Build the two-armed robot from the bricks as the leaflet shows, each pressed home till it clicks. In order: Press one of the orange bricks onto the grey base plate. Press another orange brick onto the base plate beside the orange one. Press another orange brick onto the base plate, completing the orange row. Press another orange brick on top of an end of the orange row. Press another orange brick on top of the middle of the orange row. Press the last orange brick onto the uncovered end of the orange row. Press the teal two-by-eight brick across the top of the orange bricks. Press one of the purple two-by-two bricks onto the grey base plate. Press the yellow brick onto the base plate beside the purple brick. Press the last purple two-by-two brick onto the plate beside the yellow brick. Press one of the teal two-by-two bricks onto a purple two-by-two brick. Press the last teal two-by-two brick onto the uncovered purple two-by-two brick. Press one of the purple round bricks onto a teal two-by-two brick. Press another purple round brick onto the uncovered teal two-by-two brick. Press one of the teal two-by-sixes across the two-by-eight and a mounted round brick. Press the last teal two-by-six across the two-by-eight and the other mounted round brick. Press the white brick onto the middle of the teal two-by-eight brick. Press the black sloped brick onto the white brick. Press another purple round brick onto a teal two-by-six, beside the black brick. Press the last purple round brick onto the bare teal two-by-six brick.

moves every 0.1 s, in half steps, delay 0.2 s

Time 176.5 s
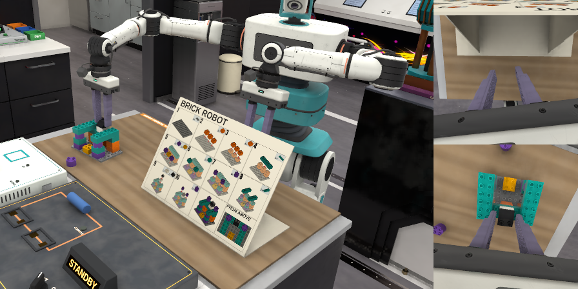C526 R411662605499600500421499561040e442587673 L534643540488598483419500559040e614579528

R504456500500498500500
R528446494498488501500
R555452488495474503510
R578490485493464504500
R591530483491460505500
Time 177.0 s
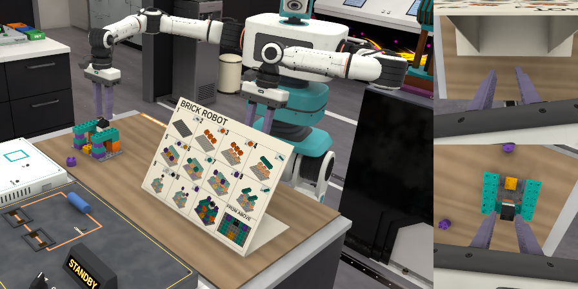C526 R413653604499600499418500558040e443585675 L534643540488598483419500559040e614579528

R594550481490458503500
R596550480489458501500
R599548481491458500500e500508509
R597548482490458499500e500504500
R596550480488458499500
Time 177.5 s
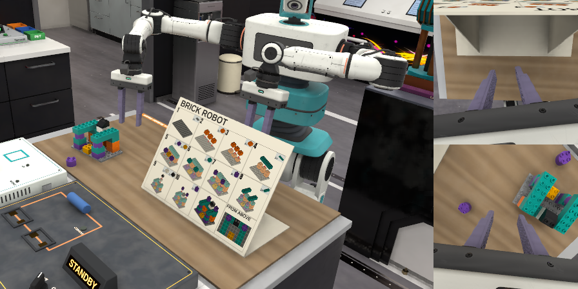C526 R438659599496599489403499523050e444588682 L534643540488598483419500559040e614579528

R590548481490462499500
R568540486492472498500
R542532493495482498500
R519520497
R504506500499498498500
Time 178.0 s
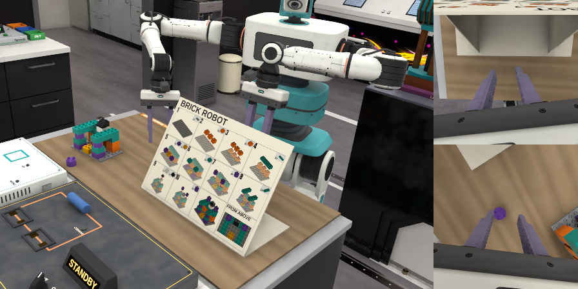C526 R462672595502598480401499488050e443590679 L534643540488598483419500559040e614578528

hold
hold
hold
hold
R499514498
R499528498
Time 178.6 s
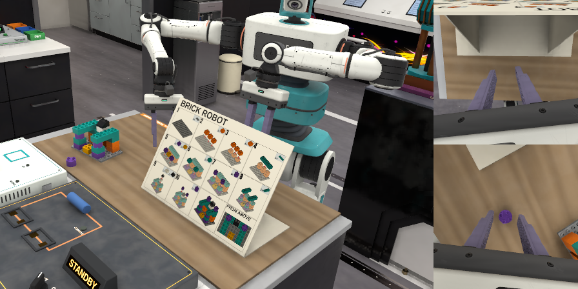C526 R465675594503598479401500484050e443591679 L534643540488598483419500559040e614578528

R500532500
R500526500500500500464
R501518502
R498508501
hold
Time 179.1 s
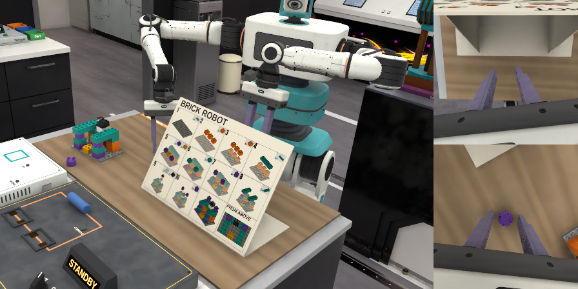C526 R465681594504598480401500484050e443593677 L534643540488598483419500559040e614578528

hold
hold
hold
hold
R500480500
R497458499
